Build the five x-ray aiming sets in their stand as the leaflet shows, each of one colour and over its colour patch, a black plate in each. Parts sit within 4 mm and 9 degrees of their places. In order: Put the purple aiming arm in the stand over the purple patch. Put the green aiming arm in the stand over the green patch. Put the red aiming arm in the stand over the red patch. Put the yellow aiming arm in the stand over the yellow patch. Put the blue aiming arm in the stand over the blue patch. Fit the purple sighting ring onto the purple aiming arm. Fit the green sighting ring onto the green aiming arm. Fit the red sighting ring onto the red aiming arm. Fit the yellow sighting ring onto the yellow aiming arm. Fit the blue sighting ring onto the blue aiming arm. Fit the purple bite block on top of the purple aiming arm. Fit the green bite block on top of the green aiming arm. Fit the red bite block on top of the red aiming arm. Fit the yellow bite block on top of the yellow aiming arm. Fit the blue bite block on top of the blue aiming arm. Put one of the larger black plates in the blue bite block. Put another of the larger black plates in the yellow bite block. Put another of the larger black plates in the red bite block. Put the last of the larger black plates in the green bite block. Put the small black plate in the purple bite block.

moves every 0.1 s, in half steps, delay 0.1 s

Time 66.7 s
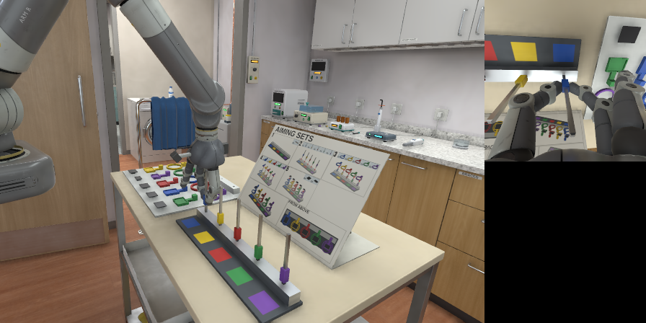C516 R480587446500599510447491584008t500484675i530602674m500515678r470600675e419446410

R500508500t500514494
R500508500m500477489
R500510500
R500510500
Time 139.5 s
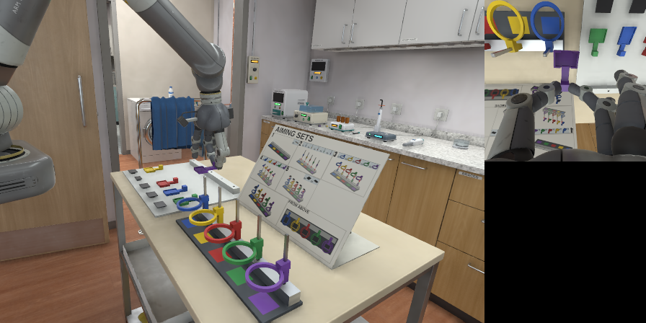C516 R487564458509599510450496586010t500482674i530597676m500514676r470595676e407439415

R545496403
R544500402499498498500
R544500402499498498500
R544500402500498500500
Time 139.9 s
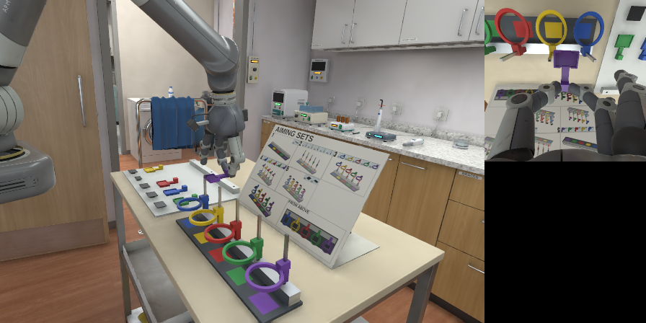C516 R495562439509599511449495586010t500482674i530597676m500514676r470595676e410440407

R545500403500498500500
R545498403
R542498403499498498500
R544500402
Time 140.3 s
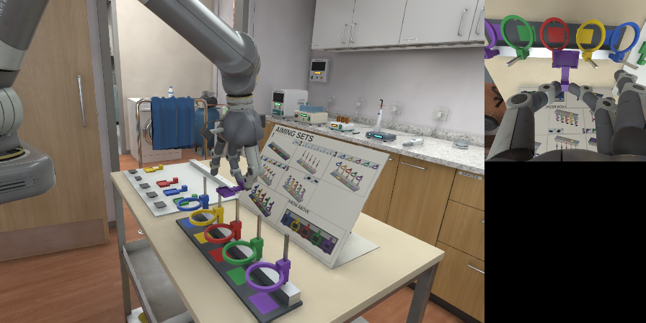C516 R506562414509599511447495585010t500482674i530597676m500514676r470595676e415444399

R544500402502498499500
R543500404
R542498410
R537500417499500498500
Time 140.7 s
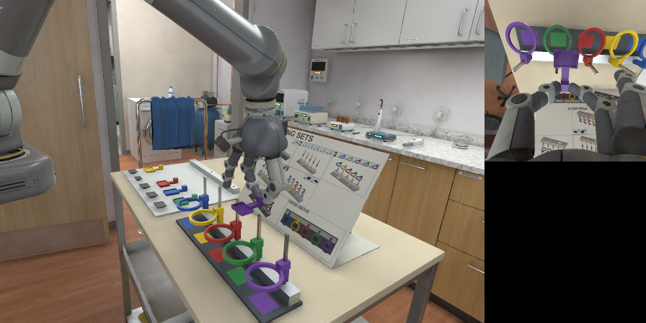C516 R516562392509599512446495584010t500482674i530597676m500514676r470595676e421450390

R528500434
R521500453
R515498470
R509500483
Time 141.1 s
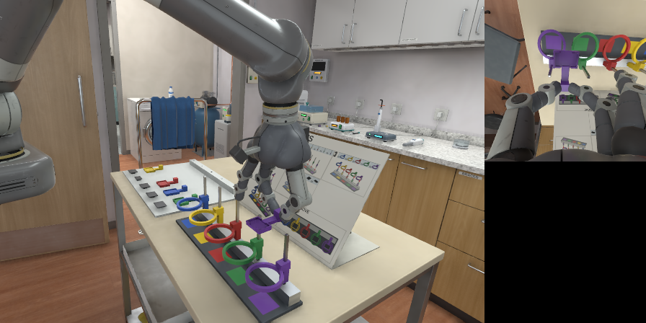C516 R523562378509599512445495584010t500482674i530597676m500514676r470595676e426456384

hold
hold
R500498500
hold
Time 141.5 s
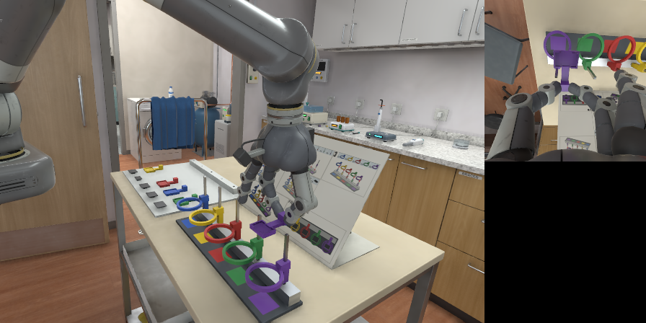C516 R524562375509599512446495584010t500482674i530597676m500514676r470595676e427457383

hold
R501502497
R503502493
R504504491498500501500
R501504490
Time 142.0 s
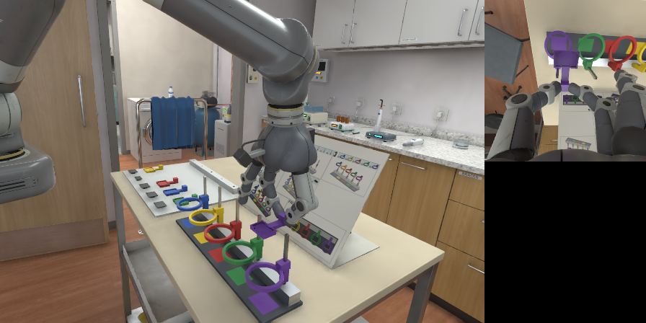C516 R524562375509599512446495584010t500482674i530597676m500514676r470595676e427457382

R502504492498500501500
R502504492497502502500
R503506493
R503504493498502501500
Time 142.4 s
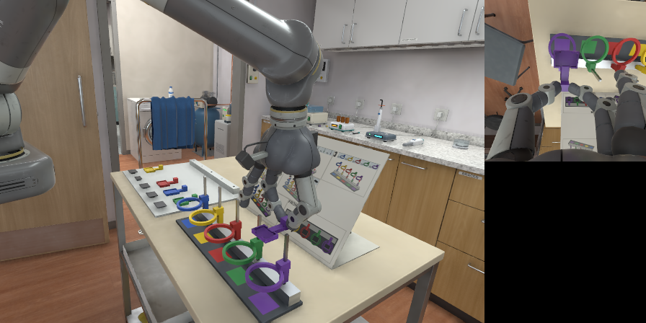C516 R525563372508599510446496584010t500482674i530597676m500514676r470595676e428459382

R501504495
R501508497
R502510499
R500510500
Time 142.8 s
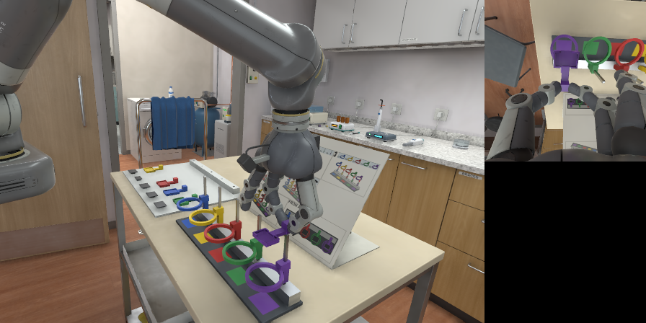C516 R525565371508599509447497585010t500482674i530597676m500514676r470595676e429460382

R500510500
R500510500
R500510500
R500510500
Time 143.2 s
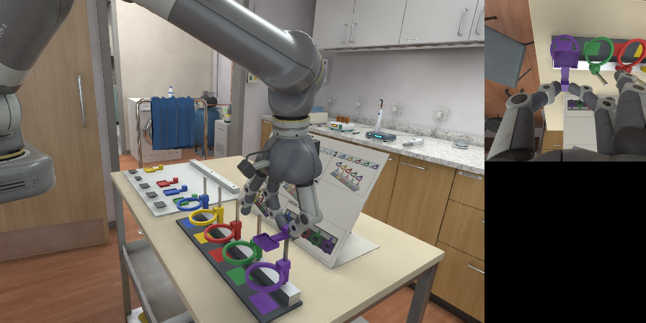C516 R525567371508599509447497585010t500482674i530597676m500514676r470595676e430461382

R500510500
R500510500t500514494i500499500m500478490
Rt500505498m500492497
Rt500499500i500501500m500501500
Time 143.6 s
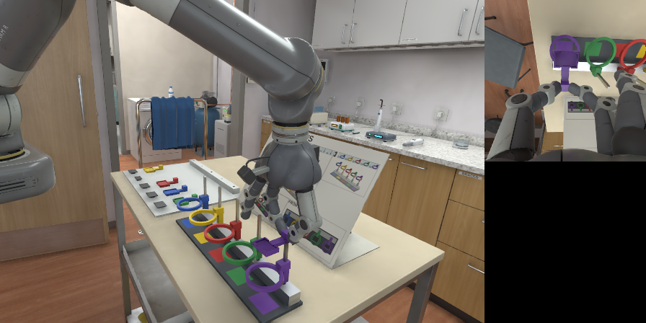C516 R525569371508599509447497585010t500482674i530597676m500514676r470595676e431461382

Rt500498500i500501500m500502500
Rt500497500m500502500
hold
hold
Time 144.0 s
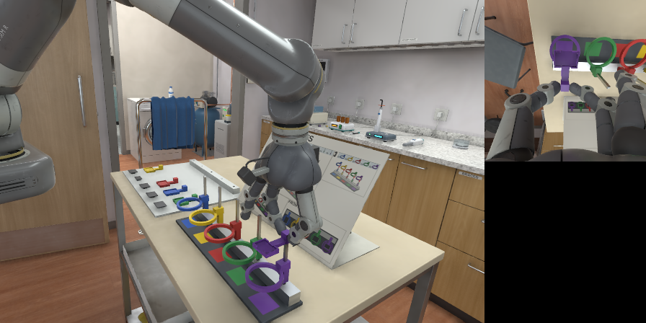C516 R525569371508599509447497585015t500479675i530597676m500517676r470595676e431461382

hold
Rt500499501i500512493m500503501r500513493
Rt500498501i500519488m500504501r500517491
Ri500520487m500504501r500520488
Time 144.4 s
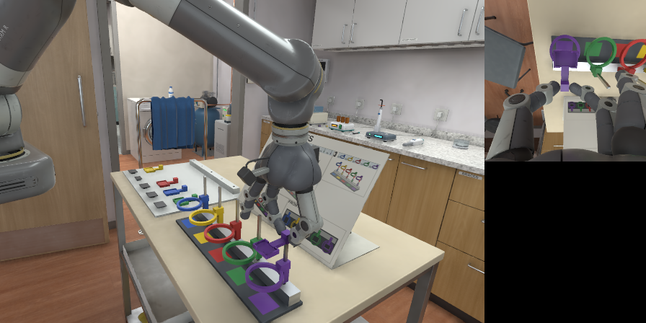C516 R525569371508599509447497585018t500478675i530602673m500518677r470600674e431461382

Rt500498501i500515489m500503501r500516489
Ri500511492m500502501r500513490
R500498500i500507494r500509492
R498486501t500499500m500501500r500506495
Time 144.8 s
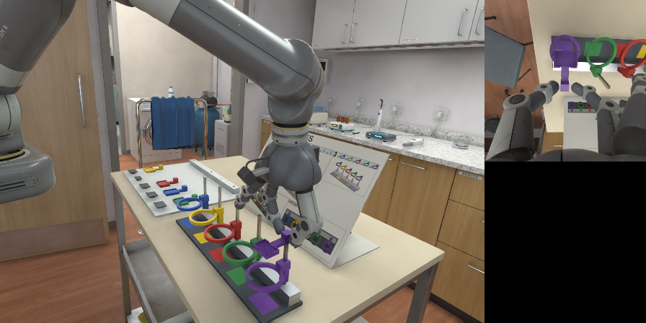C516 R525569371508599509447497585023t500476676i530621660m500522678r470620661e431461382

R499470503m500501500
R495450508i500501499
R490438518i500501499
R477452544
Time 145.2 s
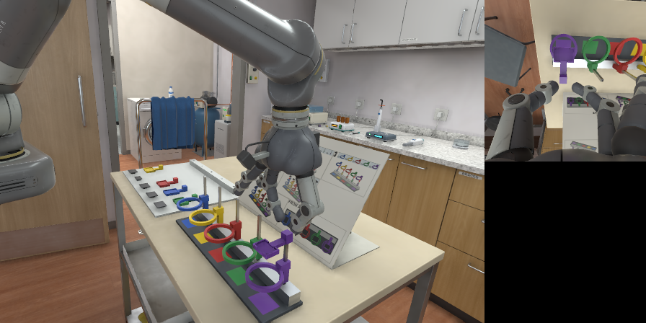C516 R525561372508599509447497585024t500475676i530624657m500523678r470625657e429459383

R464478568
R454498583499500503500
R450506588
R449510591
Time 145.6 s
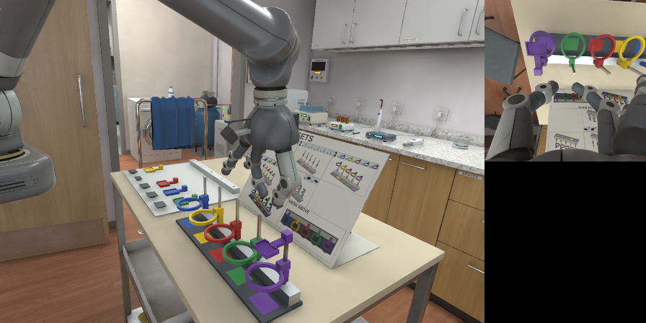C516 R516557387508599509447497585024t500475676i530625657m500523678r470625657e421450389

R449512591
R449512591
R451512590
R451510590
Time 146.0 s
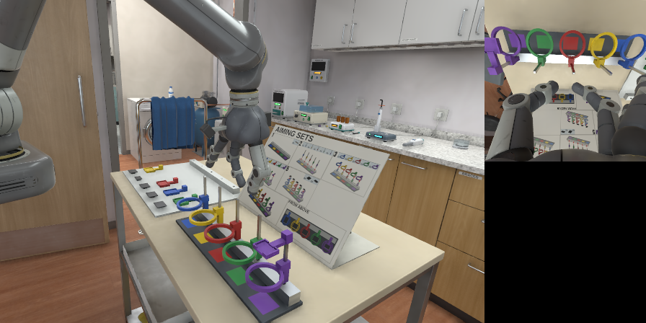C516 R505560408508599508447497585025t500475676i530625657m500523678r470625657e414444397

R450510592
R450510592
R451512590
R450512588
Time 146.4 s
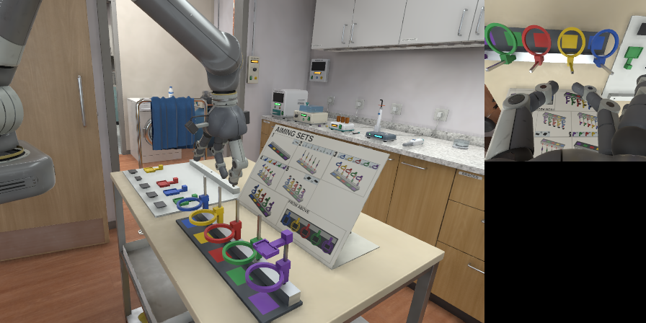C516 R494562428508599508447497585025t500475676i530625657m500523678r470625657e409440405

R451512590500498500500
R452512591
R451516590
R452530584
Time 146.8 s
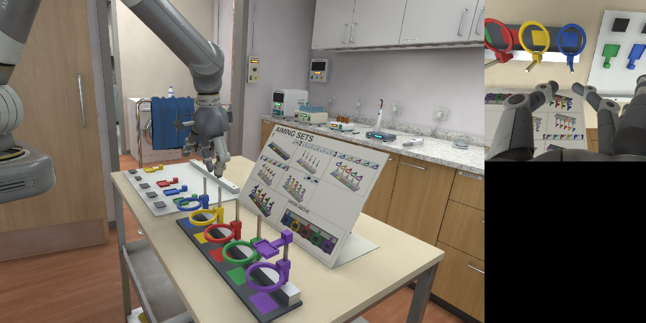C516 R483565448508599508446497584025t500475676i530625657m500523678r470625657e405438411

R455542580500500500500
R459556576
R460564570
R465562563
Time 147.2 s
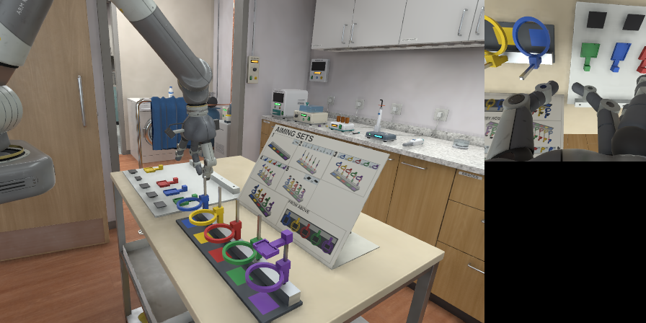C516 R474576465508599507447498585025t500475676i530625657m500523678r470625657e407439419

R470556555
R475546545
R482534532
R490520518
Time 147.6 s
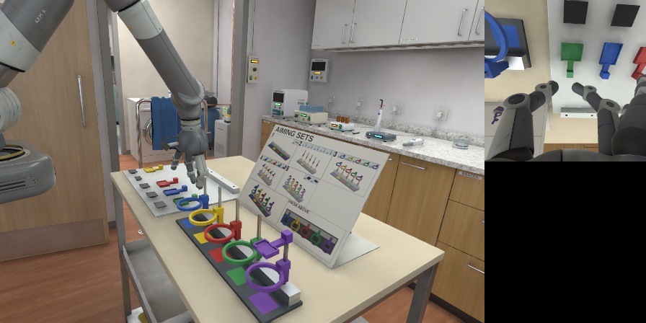C516 R468587477507599508447498585025t500475676i530625657m500523678r470625657e413444428

R494510510
R496504505
hold
hold
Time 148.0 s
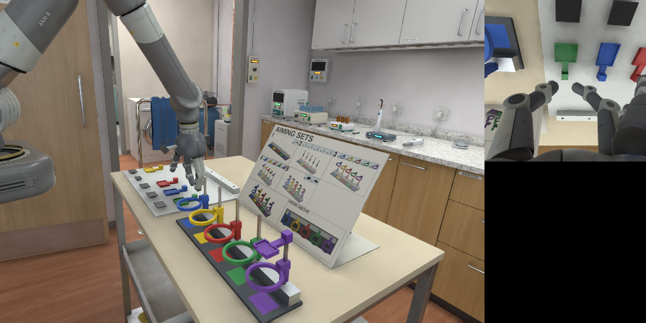C516 R466589479508599508447497584025t500475676i530625657m500523678r470625657e414445430

hold
R500514500
R500528500
R498538501
R498538501
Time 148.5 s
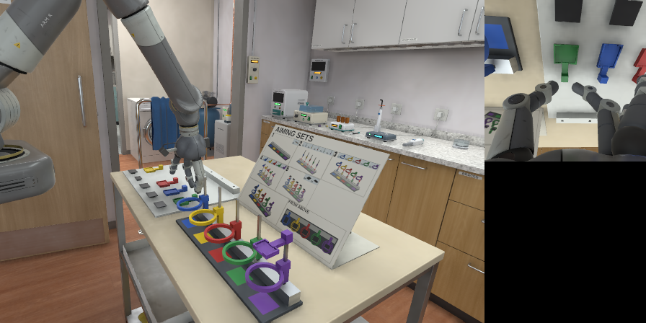C516 R466593479508599508446497584025t500475676i530625657m500523678r470625657e415447431

R499530498t500503499i500499501m500495498r500499501
R502518499500500500500t500502500i500501500m500498500r500500499
Rt500504499i500498502m500494498r500498501
Rt500508497i500493506m500488496r500494505
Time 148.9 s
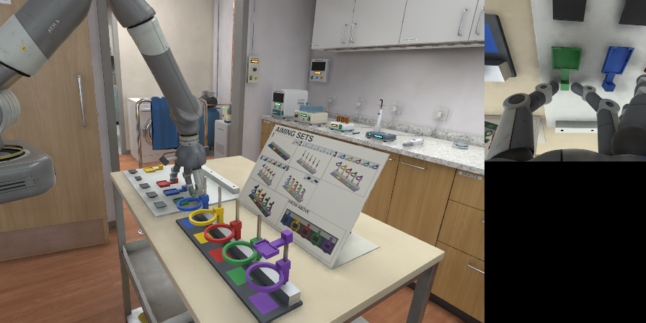C516 R466599479507599508447497584021t500476675i530625657m500520677r470624658e419450434

Rt500502500i500499501m500498500r500501500
Rt500507498i500500499m500490497r500498502
Rt500514495i500500499m500480492r500493506
Rt500520491i500494505m500471485
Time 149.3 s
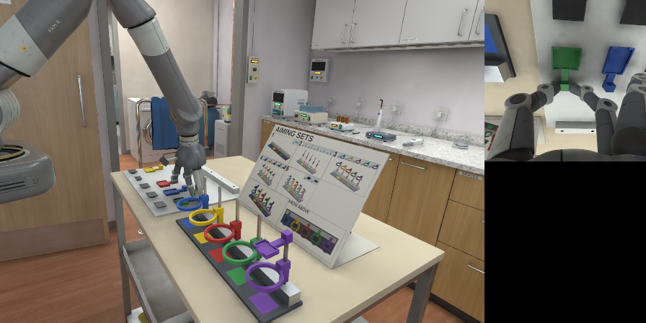C516 R466599479507599508447497584013t500479675i530620661m500516676r470623658e419450434

Ri500492506m500473486r500493505
Rt500520492i500492506m500472486r500496503
Ri500492506r500497502
Ri500492505r500499500
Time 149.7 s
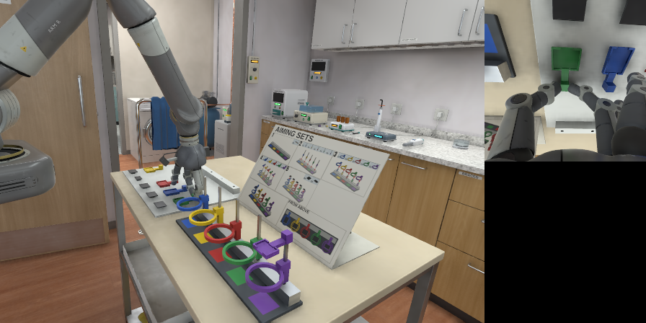C516 R466599479507599508447497584010t500481674i530615665m500514676r470611668e419450434

Ri500492505r500499500
R500498500i500495503r500497502
R499486498i500494503m500471485r500494504
R502468496
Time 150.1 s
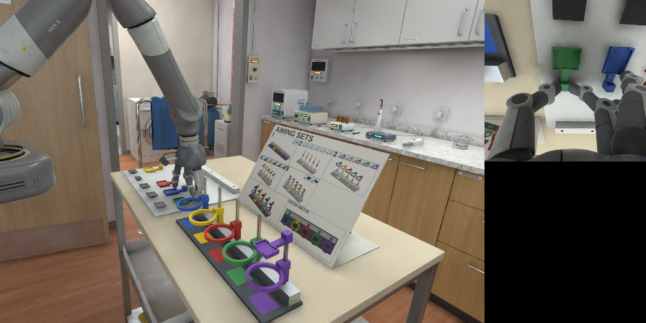C516 R466599479507599508446497584010t500482675i530605672m500515676r470608670e419450434

R508442486r500497501
R516422472i500496502
R524418453i500495502r500500499
R533422438r500496502
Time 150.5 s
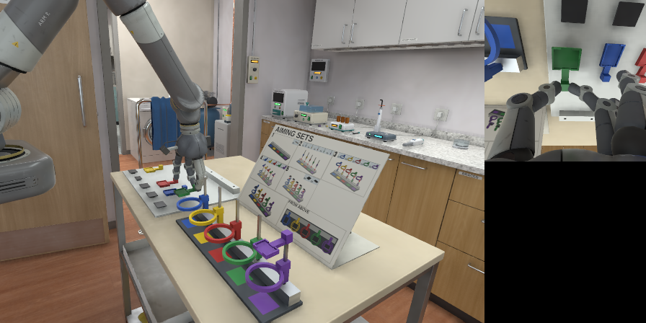C516 R468587476508599508446497584010t500482675i530600674m500515676r470602673e413444428

R538424431r500494503
R539428428500500500500
R539434425
R544444421500500500500i500499500r500497501
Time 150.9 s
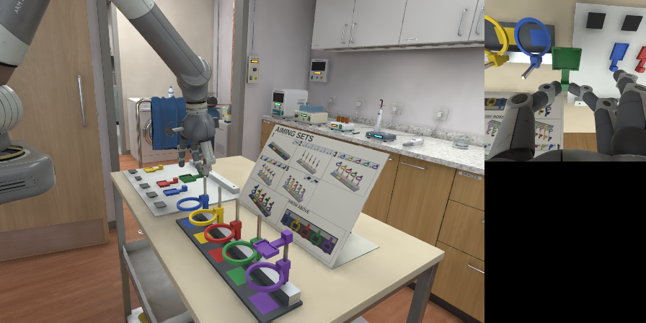C516 R475572463508599508446497584009t500482675i530595676m500515676r470599675e405438417

R548464413
R552482408503500501500
R553494406
R550500405
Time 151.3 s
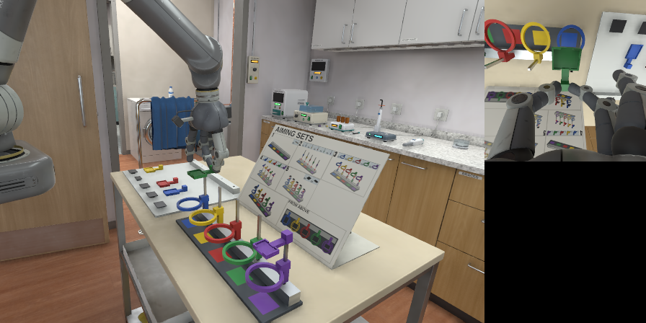C516 R486561442508599510446496584009t500482675i530594676m500515676r470595676e403437410

R550502405
R550502405501500497500
R550500405
R550500405
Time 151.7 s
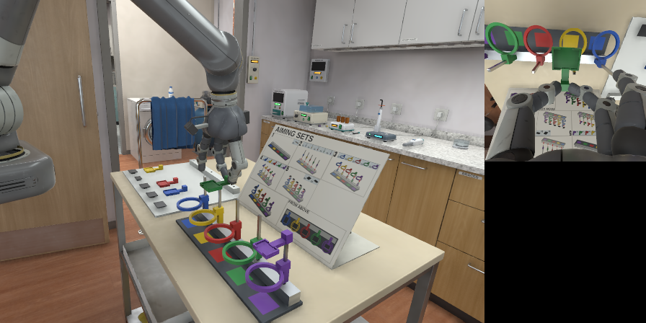C516 R497562421508599511446495584009t500482675i530594676m500515676r470595676e409440402

R549500410
R544500418502502499500
R536500435
R525500452
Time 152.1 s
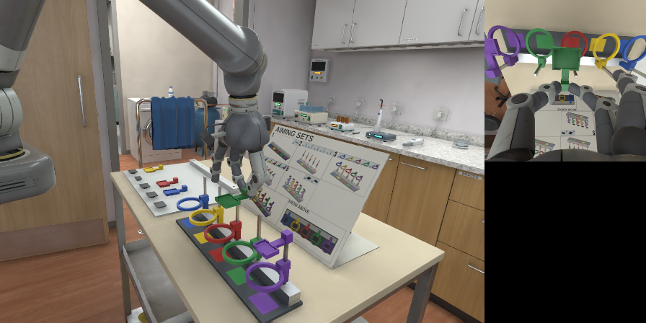C516 R507562404508599511446495584009t500482675i530594676m500515676r470595676e415445394

R516500472
R508500486
R503500493
hold
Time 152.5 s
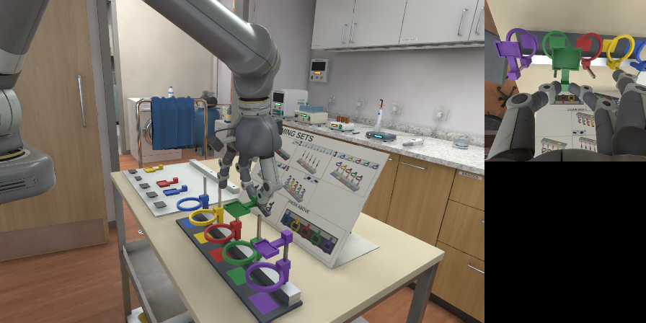C516 R512562394509599512446495584009t500482675i530594676m500515676r470595676e418447391

hold
hold
R501500497
R501502495498500501500
R502504492
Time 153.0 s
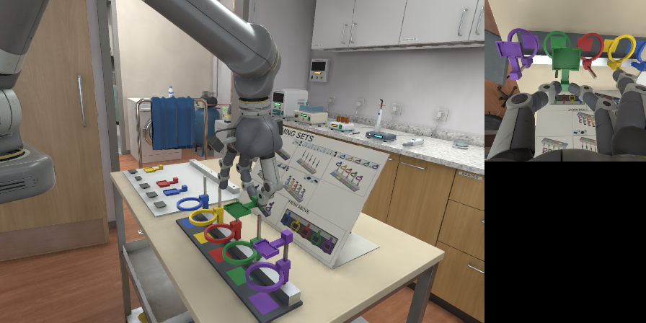C516 R512562394509599512446495584009t500482675i530594676m500515676r470595676e418448391

R504504491498500501500
R504504491497500502500
R503504493
R503504493498500501500
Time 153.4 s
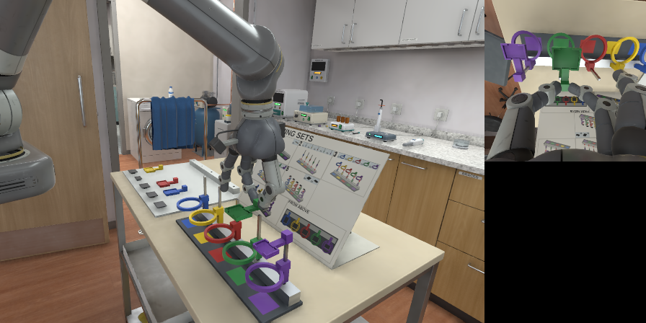C516 R513563392508599510446496584009t500482675i530594676m500515676r470595676e420449391

R504504491498500501500
R503506493
R502508496498500501500
R501510497
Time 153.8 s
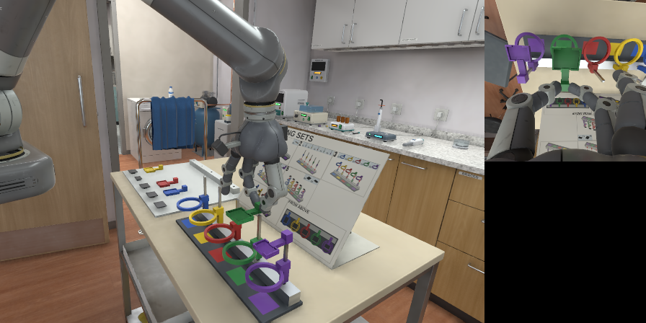C516 R514564390507599509446496584009t500482675i530594676m500515676r470595676e421450390

R500510500
R498510501
R500508500
R500510500
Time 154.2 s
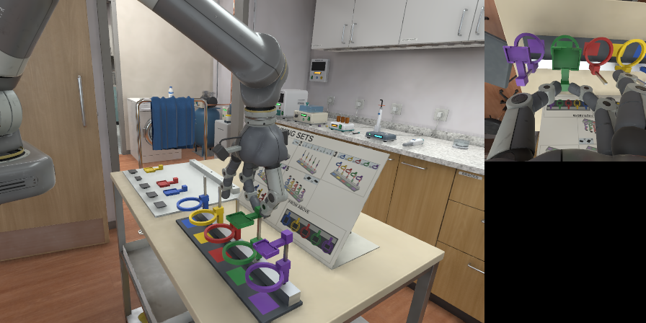C516 R514566390507599508447496584009t500482675i530594676m500515676r470595676e422451390

R500510500
R500510500
R500510500
R500508500t500510496m500484493
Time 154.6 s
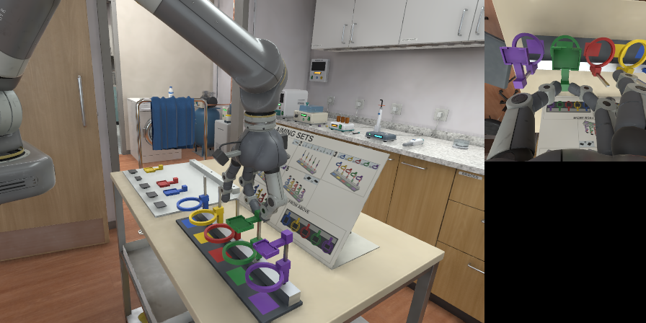C516 R514568390507599508447497584009t500482675i530594676m500515676r470595676e423451390

Rt500499500m500499500
Rt500498500m500501500
Rt500497500m500502500
Rm500502500
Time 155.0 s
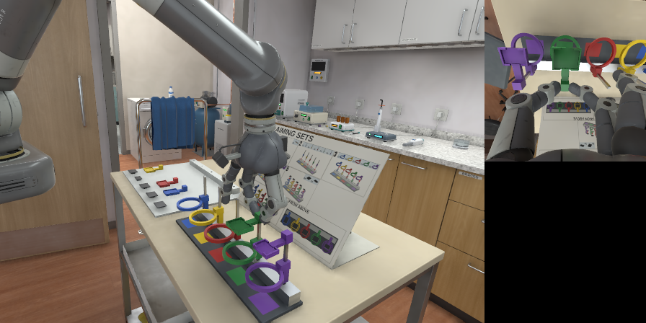C516 R514569390507599508447497584013t500480675i530594676m500516677r470595676e423452390

Rt500498500i500502499m500502500r500502499
Rm500502500
Ri500510495m500502500r500510495
Rt500498501i500519490m500503501r500516491
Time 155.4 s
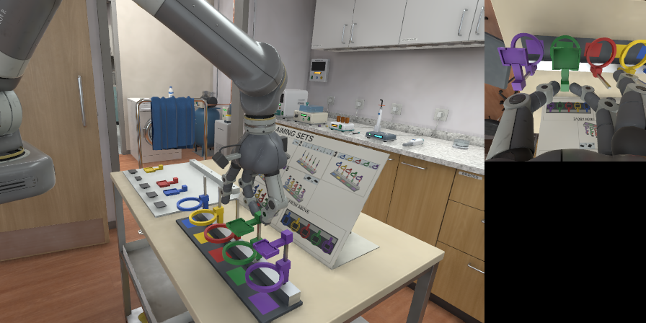C516 R514569390507599508447497584017t500478675i530595676m500518676r470595676e423452390

Rt500498501i500518490m500503501r500517490
Rt500498501i500515490m500503501r500516489
Ri500512491r500513491
Ri500510492m500502501r500510492
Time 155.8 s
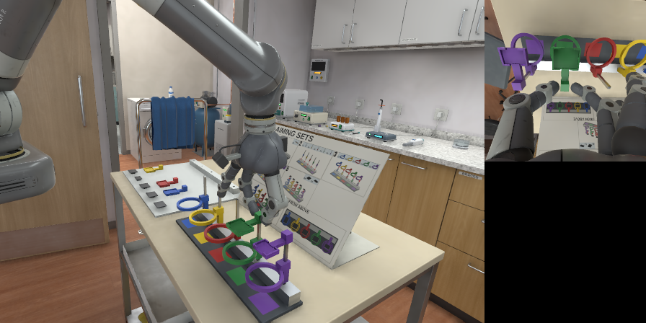C516 R514569390507599508447497584021t500477676i530613667m500521677r470611667e423452390

R500492500t500499500r500507495
R498478501
R497460507i500502498
R491440517i500501499r500504496
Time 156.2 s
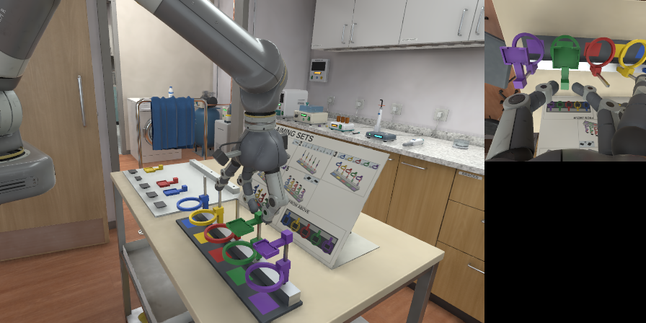C516 R514567390507599508447497584024t500476676i530624658m500523678r470621660e422451390

R480444537
R463470564
R453494581r500504496
R449506591
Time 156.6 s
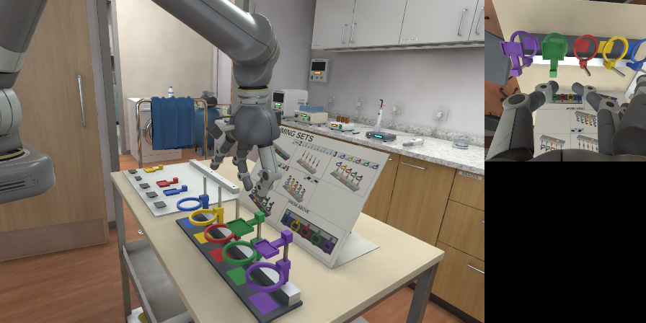C516 R509557398507599508447497584024t500475676i530624657m500523678r470621660e416445395

R448512592
R446512593
R447512594
R449512593
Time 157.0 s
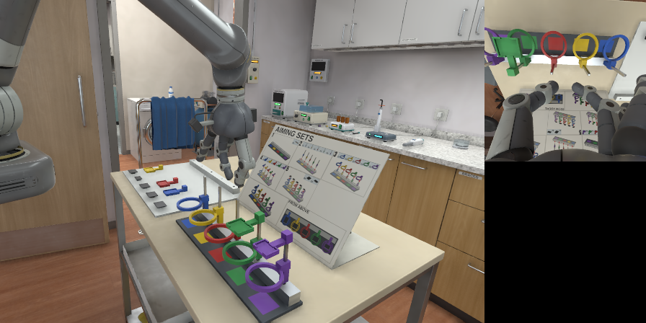C516 R498559418507599508447497585024t500475676i530624657m500523678r470621660e408440402

R448512592
R448512592
R446512593
R447514594
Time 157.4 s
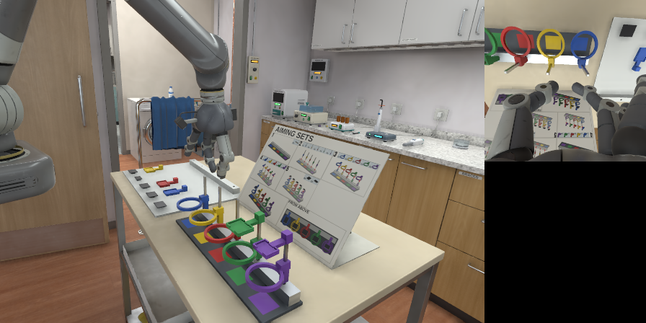C516 R486562439507599508447497585024t500475676i530624657m500523678r470621660e403437409

R449520591
R449526591
R449530591
R450534588
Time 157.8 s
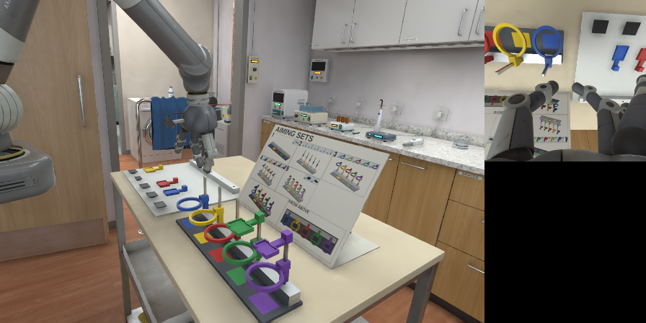C516 R475566459507599508447497585024t500475676i530624657m500523678r470621660e402437416

R450536588
R450534588
R450534588
R450534588
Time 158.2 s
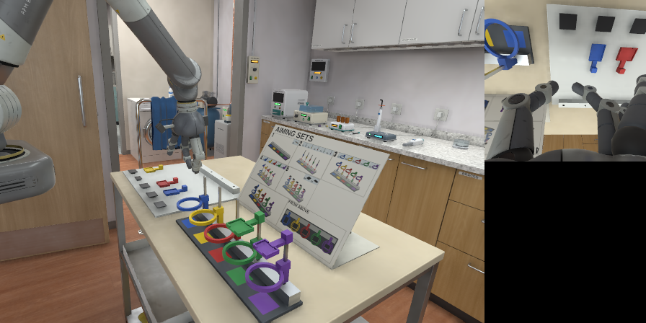C516 R465573477507599508447497585024t500475676i530624657m500523678r470621660e404439425

R450536588
R450534588
R451534585
R452532580
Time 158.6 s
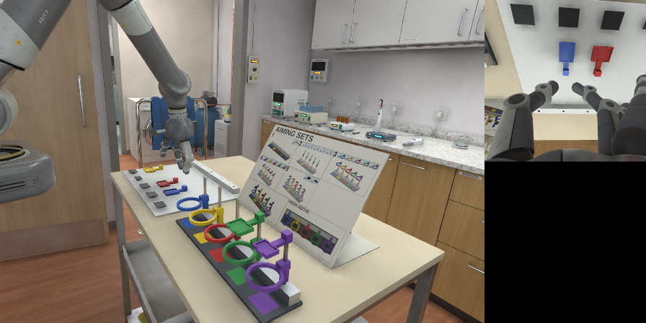C516 R453582499507599508447497585024t500475676i530624657m500523678r470621660e406443437

R462526569
R471520552
R481512535
R488508519
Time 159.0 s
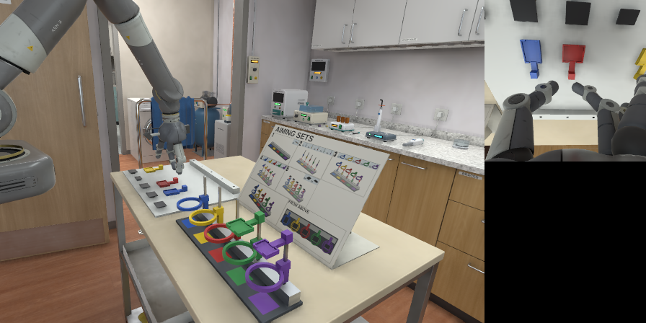C516 R444588514507599508447497585024t500475676i530624657m500523678r470621660e406448448

R494504510
R499502503499500498500
hold
hold
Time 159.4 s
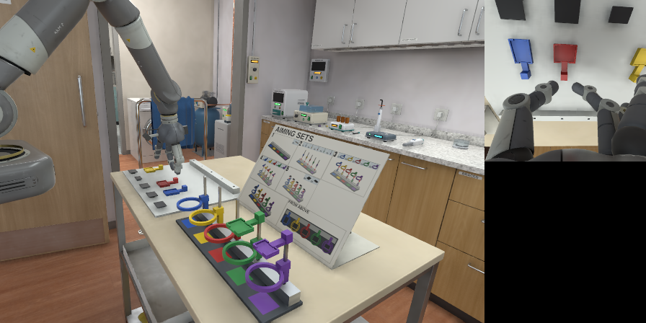C516 R442589517507599507447498585024t500475676i530624657m500523678r470621660e406449451

R500512500
R500528500
R500538500
R500540500m500499500r500503497
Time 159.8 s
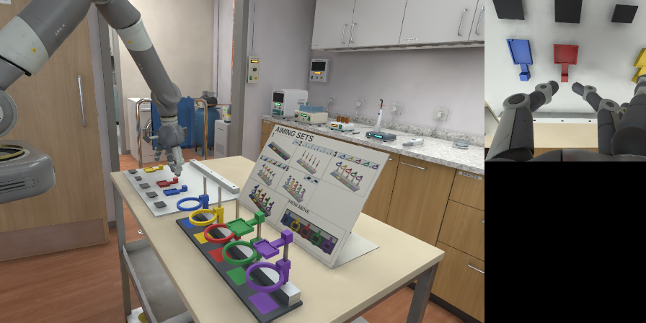C516 R442592517507599507447498585024t500475676i530624657m500523678r470621660e407451452

R499530498t500503499i500498502m500494498r500502498
R500518500t500501500i500501500m500499500r500504497
Rt500504499i500498501m500494498r500503497
Rt500499501i500501499m500501501r500504496
